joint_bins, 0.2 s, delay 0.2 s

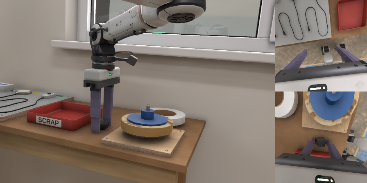R joints 87 38 -102 97 -94 76 -30, 471 -174 15, 0 0 -100, -100 -1 0, 56. L joints 93 51 -76 127 -79 101 -102, 341 185 181, 0 0 -100, 0 -100 0, 128. Torso joints 317. Base. Camera -161 -528 253, 92 36 -18, 37 -93 6

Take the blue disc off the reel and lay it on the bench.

137 131 134 132 136 138 128 112 128 128 128 128 128 128 128 255 128 128 128 128
